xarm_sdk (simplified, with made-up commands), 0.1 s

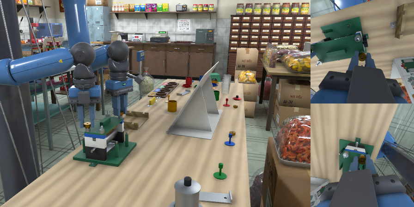R 312 -140 958, 0 0 -100, -93 -37 0, 23. L 366 9 957, 0 0 -100, 41 91 0, 23. Base. Camera 750 -898 1273, -25 93 -28, 96 27 1
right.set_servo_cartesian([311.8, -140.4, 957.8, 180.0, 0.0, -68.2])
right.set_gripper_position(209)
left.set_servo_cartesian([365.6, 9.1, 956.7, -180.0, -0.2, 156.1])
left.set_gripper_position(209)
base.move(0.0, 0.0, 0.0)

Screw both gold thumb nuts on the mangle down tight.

right.set_servo_cartesian([311.9, -140.5, 957.6, 180.0, 0.0, -68.1])
right.set_gripper_position(345)
left.set_servo_cartesian([366.6, 7.9, 957.4, -180.0, -0.1, 156.1])
left.set_gripper_position(345)
base.move(0.0, 0.1, 0.0)
